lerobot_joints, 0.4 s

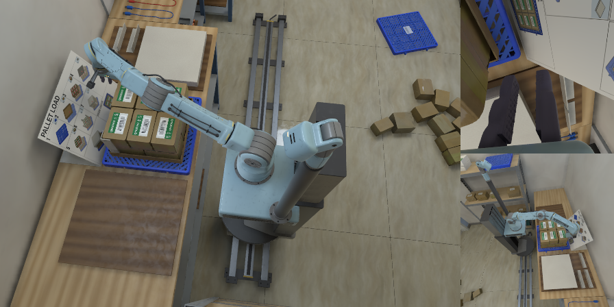R joints 13 68 -40 39 21 84 27, 747 -287 198, 22 1 -98, 98 0 22, 19. Torso joints 592. Base. Camera 109 496 1391, 4 -39 -92, -99 -12 0
{"j1.pos": 12.9, "j2.pos": 68.0, "j3.pos": -39.5, "j4.pos": 39.3, "j5.pos": 20.7, "j6.pos": 84.1, "j7.pos": 26.8, "grip.pos": 26, "t1.pos": 592.2, "forward.pos": 0.0, "left.pos": 0.0, "turn_left.pos": 0.0}

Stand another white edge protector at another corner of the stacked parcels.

{"j1.pos": 12.7, "j2.pos": 68.9, "j3.pos": -39.1, "j4.pos": 40.3, "j5.pos": 21.5, "j6.pos": 81.9, "j7.pos": 26.8, "grip.pos": 26, "t1.pos": 592.2, "forward.pos": 0.0, "left.pos": -0.1, "turn_left.pos": 0.0}
